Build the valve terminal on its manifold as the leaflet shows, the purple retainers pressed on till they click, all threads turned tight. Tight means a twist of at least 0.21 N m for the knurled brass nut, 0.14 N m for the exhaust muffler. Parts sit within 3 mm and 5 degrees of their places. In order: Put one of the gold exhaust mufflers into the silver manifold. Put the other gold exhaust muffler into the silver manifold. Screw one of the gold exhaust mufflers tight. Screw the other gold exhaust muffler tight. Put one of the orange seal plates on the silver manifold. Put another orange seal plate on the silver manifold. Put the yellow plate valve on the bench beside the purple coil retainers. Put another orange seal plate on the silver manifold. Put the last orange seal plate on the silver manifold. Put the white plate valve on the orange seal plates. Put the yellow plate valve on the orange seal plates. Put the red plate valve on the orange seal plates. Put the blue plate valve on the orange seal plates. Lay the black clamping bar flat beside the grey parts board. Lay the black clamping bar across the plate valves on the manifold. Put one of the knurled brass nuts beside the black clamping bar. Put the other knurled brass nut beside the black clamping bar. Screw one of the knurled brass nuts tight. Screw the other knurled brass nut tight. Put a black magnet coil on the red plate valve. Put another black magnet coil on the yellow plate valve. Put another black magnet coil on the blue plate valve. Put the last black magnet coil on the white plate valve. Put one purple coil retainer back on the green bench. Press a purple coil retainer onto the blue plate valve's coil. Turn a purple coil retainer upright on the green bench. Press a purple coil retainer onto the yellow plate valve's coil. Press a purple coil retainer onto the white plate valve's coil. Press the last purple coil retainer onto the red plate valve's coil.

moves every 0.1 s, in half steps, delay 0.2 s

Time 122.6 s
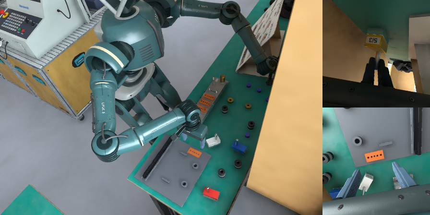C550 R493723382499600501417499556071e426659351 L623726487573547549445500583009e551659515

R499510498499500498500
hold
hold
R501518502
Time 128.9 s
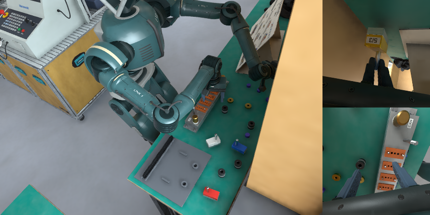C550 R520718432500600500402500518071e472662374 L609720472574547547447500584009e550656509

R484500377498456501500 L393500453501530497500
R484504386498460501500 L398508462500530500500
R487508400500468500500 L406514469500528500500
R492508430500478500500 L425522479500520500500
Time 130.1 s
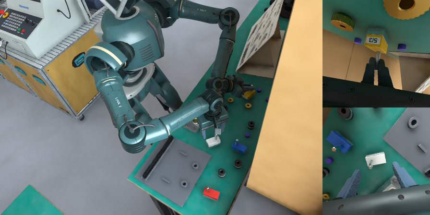C550 R514719392500600500405500469071e448657356 L570726455586547521476500597009e547659501

hold
L492496498
L479488495e499486489
L477478492499510510500e506456494
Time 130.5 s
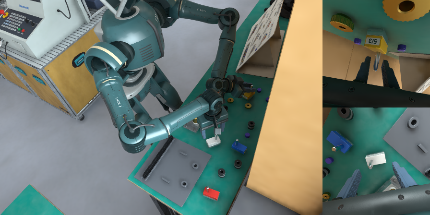C550 R514719392500600500405500469071e448657356 L570726455586547521476500597026e547659501

L485472490497526524500e520432528
L495476491498542542540
L495482491499556557540
L493484490506566565540
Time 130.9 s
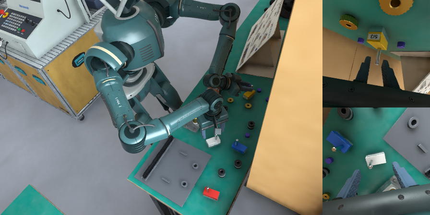C550 R514719392500600500405500469071e448657356 L567723453584553513485500599026e549651502

L489486492513570566500
L492488493519566560500
L498490496522562554500e497462536
L503494501527558549500e497476504
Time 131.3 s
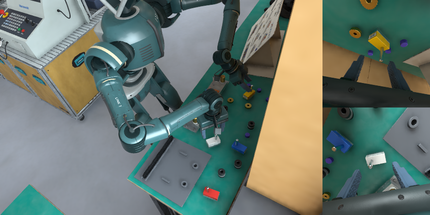C550 R514719392500600500405500469071e448657356 L565719452553584486529498596058e553638524

L506502503534560546500
L506508506537560544500
L503508505525542530500
hold
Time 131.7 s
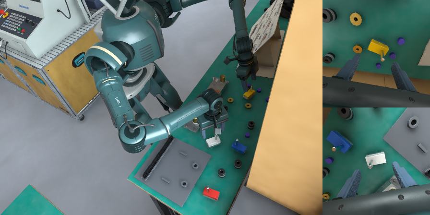C550 R514719392500600500405500469071e448657356 L566718452514598490566498575071e553633526

hold
L498500501500500500500
hold
R500502500
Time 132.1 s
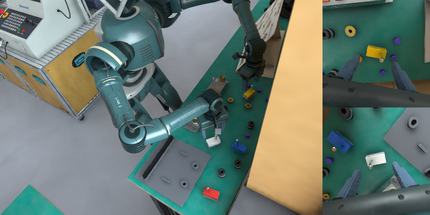C550 R514719392500600500405500469071e448657356 L566719452500600500579500561071e553636521

R502520499500502500500
R503544496
R503558496500502500500
R500558500
R500548500
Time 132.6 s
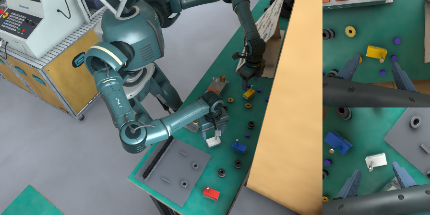C550 R515723391500600500405500470071e448659357 L566719452500600500579500561071e553636522

R500538500
R500528500
R500518500500500500476
hold
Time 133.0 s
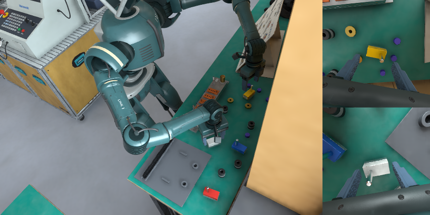C550 R515734391500600500404500471071e449663358 L566719452500600500579500561071e553636522

R500502500
hold
R500496500
R501474502
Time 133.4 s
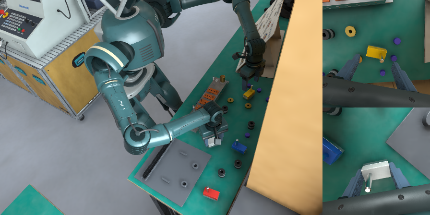C550 R515736391500600500404500471056e449664358 L566719452500600500579500561071e553636522

R500444504
R498416522
R494404544500502500500
R492422577500514500500
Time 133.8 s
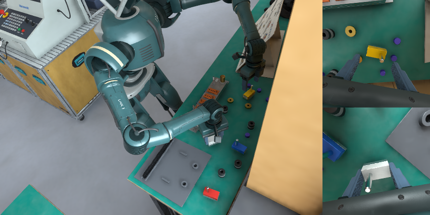C550 R515731392500600500404500471055e449662358 L566719452500600500579500561071e553636522

R490450603501530502500
R487478619501552502500
R487492623500570500500
R482500623500580500500
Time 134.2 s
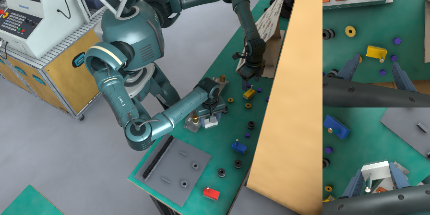C550 R513715406500600500402500481055e454658359 L566719452500600500579500561071e553636522

R478504619500580500500
R476524581502570499500
R476548540502556499500
R483542511502534499500
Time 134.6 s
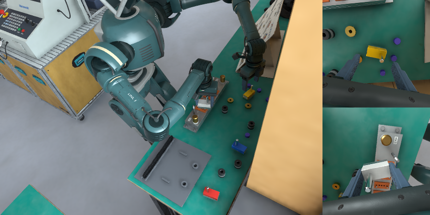C550 R509714431500600499405500533055e467662369 L566719452500600500579500561071e553636521

hold
hold
hold
L502524499
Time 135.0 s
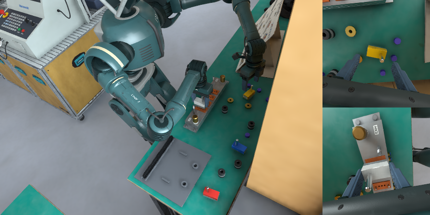C550 R506721436500600500417500557055e467668372 L566719452500600500579500561071e553636521

L502546499500498500500
L503560501
L502556499
L500548500
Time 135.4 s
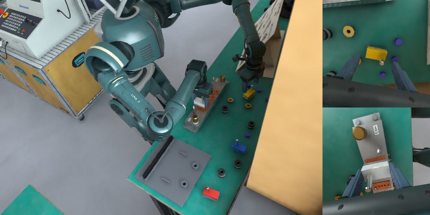C550 R506721436500600500417500556055e467668372 L566724452500600500579500562071e553638520

L500536500
L500524500
R500502500 L500516500500500500476
R499512498
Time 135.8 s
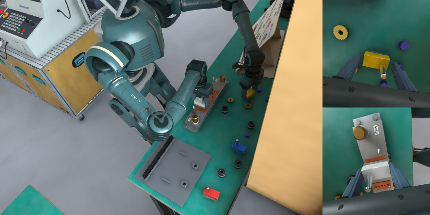C550 R506721436500600500417500556055e467668372 L566734452500600500578500562071e553644518

R499524498
R499524498
R500518500
R500514500
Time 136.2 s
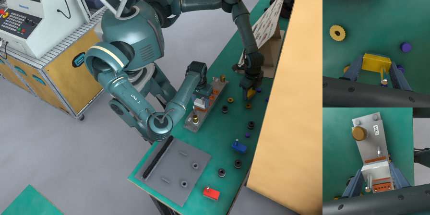C550 R506724436500600500417500556055e467669372 L566736452500600500579500562056e553645518

R500512500
R500508500
hold
hold
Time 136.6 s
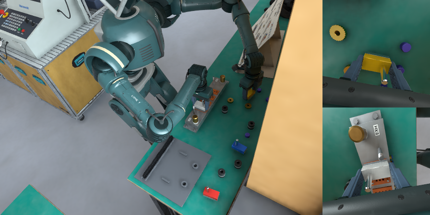C550 R506727436500600500417500556055e466670372 L566736452500600500579500562055e553645518

R500504500500500500510
R500504500500500500509
hold
hold
R500484500500502500500
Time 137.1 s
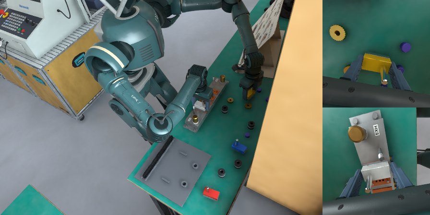C550 R506728436500600500417500556064e466671372 L566736452500600500578500562055e553645518

R499456498500506500500
R500432479500526500500
R500428445500556500500
R499444410500580500507
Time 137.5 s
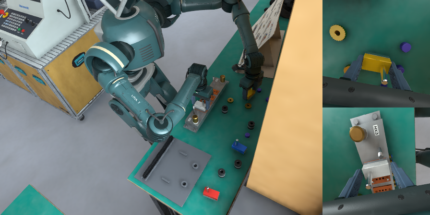C550 R506724436500600500418500558064e467669372 L566736452500600500578500562055e553645518

R497468388500592500500
R497488381500596500500
R498498383500596500500
R499500385501596502500 L500482500500506500500
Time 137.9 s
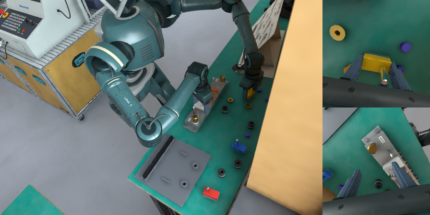C550 R506712420500600500457500590071e457664363 L566736452500600500578500562055e553645518

R498500387500598500500 L497450499500516500500
R498500387500598500500 L492412498500530500500
R499500389500596500500 L479384500502548499500
R498500387500596500500 L449394502502564499500
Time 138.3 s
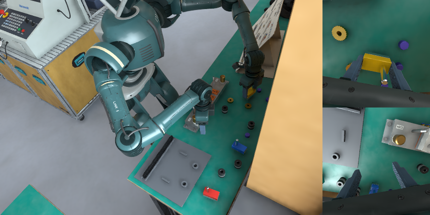C550 R506712396500600500525500597071e442663355 L566732452500600500582500558055e553643519

R498500387498598501500 L408432502501572502500e496456518
R498500387498598501500 L377470503501574502500e496468500
R499500385500596500500 L364490501501574502500
R497502381499596498500 L361502500503572501500
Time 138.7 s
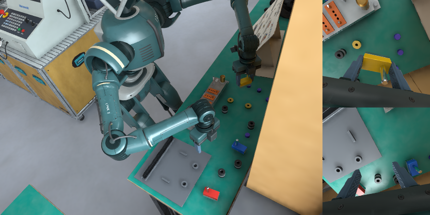C550 R505712372500600500582500557071e433661353 L556712452501600500598500520055e552632524

R498506378499594498500 L361508500501570502500
R499520392500586500500 L386528500500564500500
R500538416500572500500 L428560500500554500500
R500540450498550501500 L466564500501536502500
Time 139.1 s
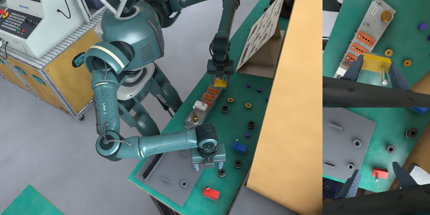C550 R505713348500600500600500492071e430660352 L528711452500600500595500469055e552629519

R502522478 L489536501501516502500
hold
R500500500499500498500
hold
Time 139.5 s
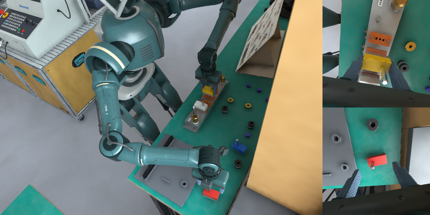C550 R505719335500600500590501455071e432662353 L518721453500600500583500444055e552635512

R500500500500500500500
R500512500
R501536497500498500500
R501554497
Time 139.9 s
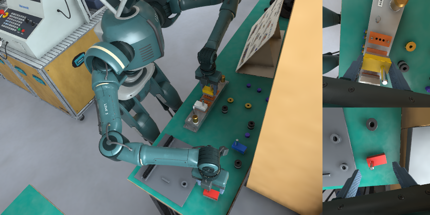C550 R505719335500600500589500455071e431662353 L518721453500600500583500444055e552635512

R501560497
R502554499 L500500500
R500544500
R500530500
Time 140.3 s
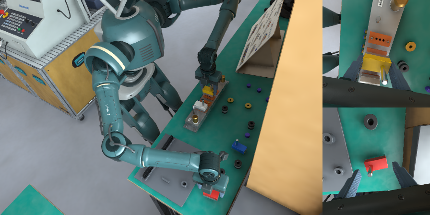C550 R505728335500600500590500456071e432666354 L518721453500600500583500444055e552635512

R500520500
R500510500500500500476 L500506500
L501520502500502500500
L501526502e501510497
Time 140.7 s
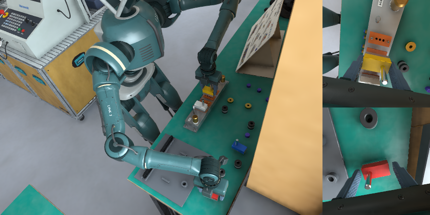C550 R505735335500600500590500456071e433668355 L518721453500600500583500444055e552635512

R501500502e501494497 L501520502e500506496
L502514499e499504494
L500512500
L500512500
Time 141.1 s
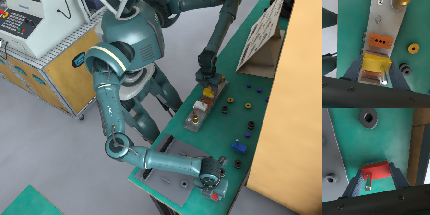C550 R505736335500600500590500456056e433668355 L518726453500600500582500443055e552637512

hold
hold
R500468500
R500434500
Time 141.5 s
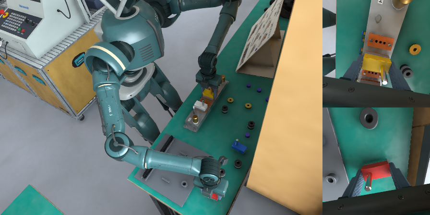C550 R505736335500600500590500456055e434668355 L518727453500600500582500443055e552638511

R500396500
R500380504
R500368509
R500368513
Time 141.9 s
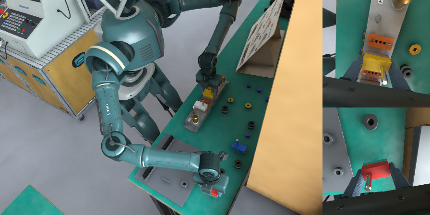C550 R505724335500600500590500456055e432663353 L518727453500600500582500443055e552638511

R502374529
R502390551 L500504500500500500510
R505432586 L500504500500500500509
R509474613501494502500
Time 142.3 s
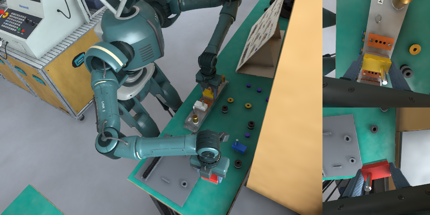C550 R505697338500600500590500456055e432654351 L518727453500600500582500443055e552638511

R508498629501470502500e517490502
R508502634500442500500e522490504 L500494500
R508500634500420500500e533490507 L500470500
R508502634501408502500e547488511 L504444507498496501500
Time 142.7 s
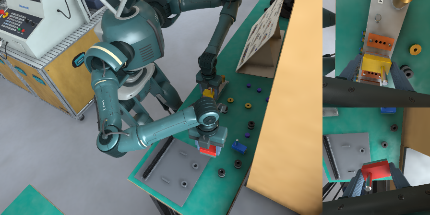C550 R507689359500600500593500463055e434652351 L518728453500600501582500443064e552638511

R510500633501402502500e559486516 L522434536498488501500
R508502634500398500500e563490520 L540436567500482500500
R509500631502398499500e569480527 L554450591500478500500
R507500628501398502500e574478533 L558464600500476500500
